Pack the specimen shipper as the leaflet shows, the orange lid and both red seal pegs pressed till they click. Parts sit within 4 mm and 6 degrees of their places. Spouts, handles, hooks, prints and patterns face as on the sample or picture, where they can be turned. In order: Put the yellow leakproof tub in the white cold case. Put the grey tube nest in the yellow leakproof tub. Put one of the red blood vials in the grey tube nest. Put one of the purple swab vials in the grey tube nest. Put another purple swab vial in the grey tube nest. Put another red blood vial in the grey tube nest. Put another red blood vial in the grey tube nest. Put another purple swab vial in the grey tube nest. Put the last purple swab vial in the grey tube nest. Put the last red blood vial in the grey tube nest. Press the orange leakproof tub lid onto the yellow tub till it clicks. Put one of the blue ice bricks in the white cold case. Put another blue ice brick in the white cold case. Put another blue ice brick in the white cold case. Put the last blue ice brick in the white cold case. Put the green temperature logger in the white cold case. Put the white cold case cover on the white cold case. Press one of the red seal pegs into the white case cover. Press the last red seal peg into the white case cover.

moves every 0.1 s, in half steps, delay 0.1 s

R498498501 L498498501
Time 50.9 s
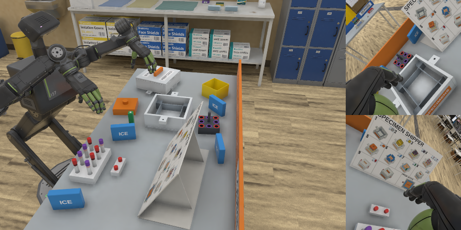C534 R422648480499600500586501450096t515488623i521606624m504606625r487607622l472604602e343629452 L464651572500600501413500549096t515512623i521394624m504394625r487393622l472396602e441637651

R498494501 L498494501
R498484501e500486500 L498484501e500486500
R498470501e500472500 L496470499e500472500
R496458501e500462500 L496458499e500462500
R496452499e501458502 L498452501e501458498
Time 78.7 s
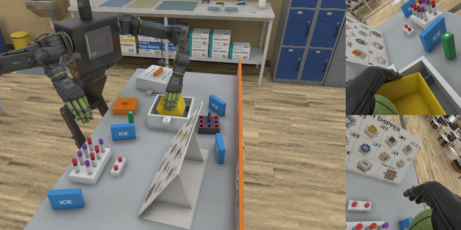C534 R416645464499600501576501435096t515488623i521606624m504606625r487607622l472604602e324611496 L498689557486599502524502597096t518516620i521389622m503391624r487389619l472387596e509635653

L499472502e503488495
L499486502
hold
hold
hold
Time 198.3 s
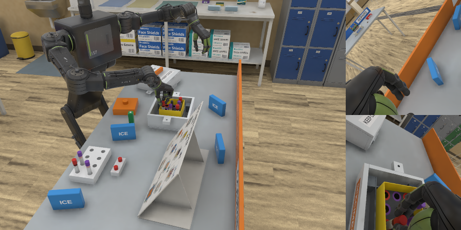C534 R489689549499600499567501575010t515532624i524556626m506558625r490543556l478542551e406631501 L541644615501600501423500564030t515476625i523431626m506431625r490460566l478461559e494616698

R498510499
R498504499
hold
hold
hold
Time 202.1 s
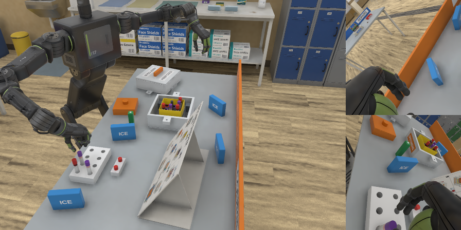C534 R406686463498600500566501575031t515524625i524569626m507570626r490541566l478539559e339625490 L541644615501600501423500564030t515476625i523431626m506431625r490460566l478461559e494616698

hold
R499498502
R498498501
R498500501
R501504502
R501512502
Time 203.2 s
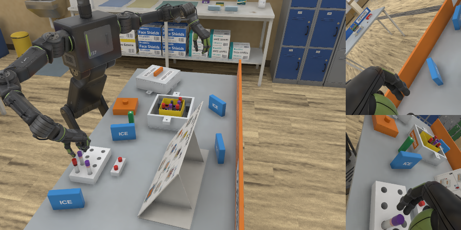C534 R405693462498600501566501575031t515524625i524569626m507570626r490541566l478539559e340627490 L541644615501600501423500564030t515476625i523431626m506431625r490460566l478461559e494616698

R500504500t500507500i500494500m500494500
Rt500506500i500494500m500494500
Rt500506500i500494500m500494500
R499498502t500506500i500493500m500494500
Rt500503499i499498499m500498499
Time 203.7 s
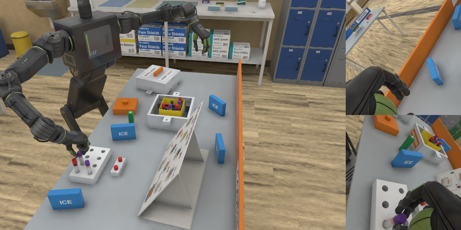C534 R405694462498600501566501575013t515533625i524561626m507561626r490541566l478539559e340628490 L541644615501600501423500564030t515476625i523431626m506431625r490460566l478461559e494616698

Rt501507497i499497498m500497498
Rt501512496i499495498m499496497r500500497l500501498
Rt501514495i499494498m499494497l501500497
Rt501513496i499493498r500500497l501501497
Ri498493498m500495498r500500497l501501498
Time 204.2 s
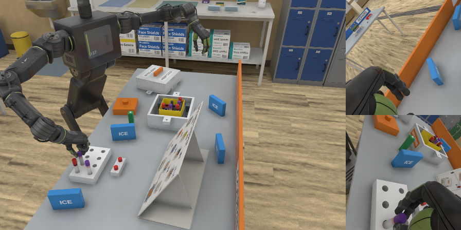C534 R405694462498600500566501575010t515534624i524560626m506559625r490541563l478540557e340628490 L541644615501600501423500564030t515476625i523431626m506431625r490460566l478461559e494616698

Rl500500498
R499498502r500500497l500500498
R501498504
Rr500501497l500501498
hold
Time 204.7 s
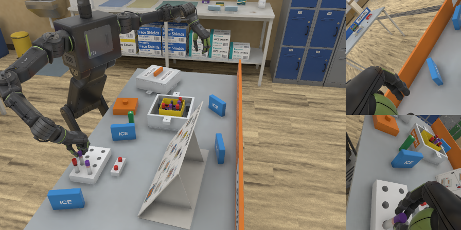C534 R405694462498600501566501575010t515535624i524560626m506559625r490540559l479540554e340628490 L541644615501600501423500564030t515476625i523431626m506431625r490460566l478461559e494616698

hold
R499490502r500501498l500501498
R499478502
R498464501
R499452502
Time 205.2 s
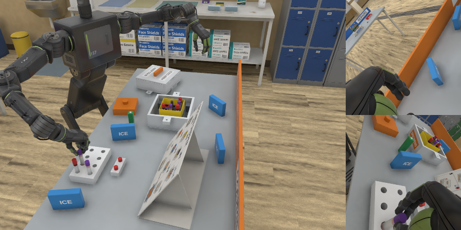C534 R406692462498600500566501575010t515535624i524560626m506559625r490542556l478542551e340627490 L541644615501600501423500564030t515476625i523431626m506431625r490460566l478461559e494616698

R504440507
R511434516
R529434535
R548438555e507482496
R560450568502500499500e515482494
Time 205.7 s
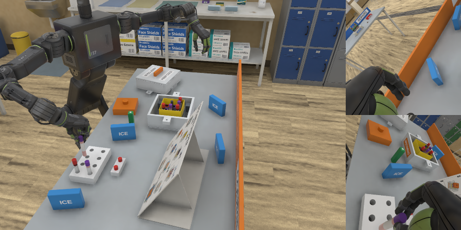C534 R410676467498600500566501575010t515535624i524560626m506559625r490542556l478542551e338623490 L540644615501600501423500564030t515476625i523431626m506431625r490460566l478461559e494616698

R568462576e521492494
R572474581e527502494
R572478579e537498491
R570484579501500498500t500511496i499492497r499501500
R570486579
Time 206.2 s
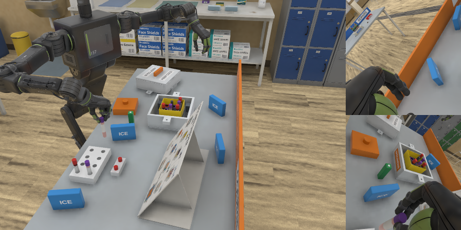C534 R429668487499600501566500575010t515535624i524560626m506559625r490542556l478542551e344621488 L541644615501600501423500564030t515476625i523431626m506431625r490460566l478461559e494615698

R570484579
R572484579501500498500
R572484579
R569484578e568494498
R570484579501502498500e571492502
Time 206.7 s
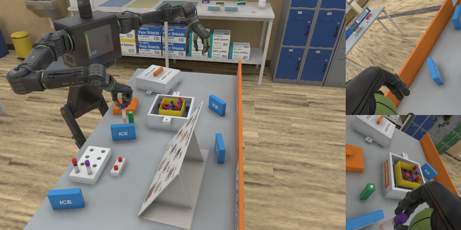C534 R449664508500600502566499575009t514534624i524559625m506559625r490543556l478542551e359622486 L541644615501600501423500564030t515476625i523431626m506431625r490460566l478461559e494616698

R570484579e579488506
R570484579
R569484578501500498500
R569484578t502512497
R569486578
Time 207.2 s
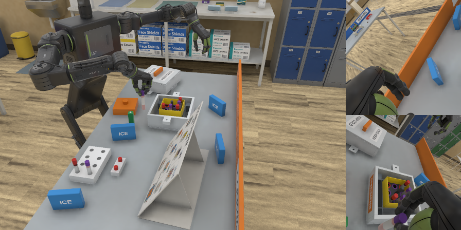C534 R469661529501600502567498575009t514534624i524559625m506559625r490543556l478542551e380619488 L541644615501600501423500564030t515476625i523431626m506431625r490460566l478461559e494616698

R569484578e583486532
R569484578501500498500e584482537
R569488578e582486542
R567498578e582496551
R568504576501500498500e577500554
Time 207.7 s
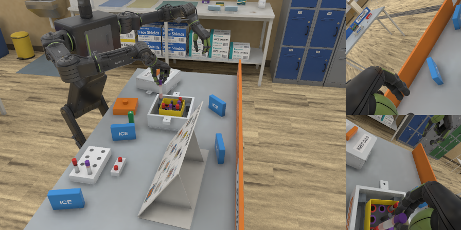C534 R488658550501600503566497575009t514534624i524559625m506559625r490543556l478542551e402616497 L541644615501600501423500564030t515476625i523431626m506431625r490460566l478461559e494616698

R563524573
R548552555
R529570533501502498500
R510572514
R499562502
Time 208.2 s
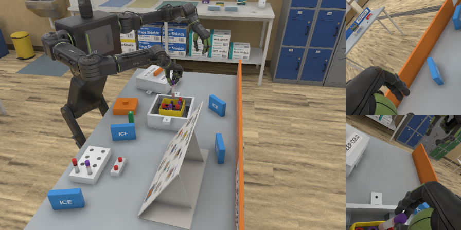C534 R502670565502600504567496574009t514534624i524559625m506559625r490543556l478542551e418621510 L541644615501600501423500564030t515476625i523431626m506431625r490460566l478461559e494616698

R496542499
R496526499
R498510501
hold
hold
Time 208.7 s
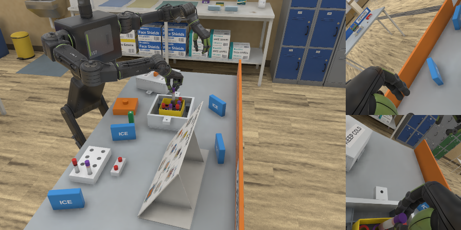C534 R502679565503600504567495574009t514534624i524559625m506559625r490543556l478542551e418627511 L541644615501600501423500564030t515476625i523431626m506431625r490460566l478461559e494616698

Rt503512496
hold
hold
R495496497
hold
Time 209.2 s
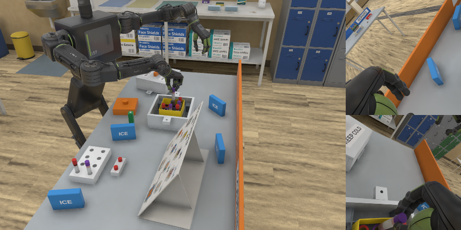C534 R502678565503600504567495574009t515534624i524559625m506559625r490543556l478542551e418627511 L541644615501600501423500564030t515476625i523431626m506431625r490460566l478461559e494616698

hold
R496498499
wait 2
R498500499498500501500e506492505
R498502499496500501500
R498504501496500501500
R498506501499500502500
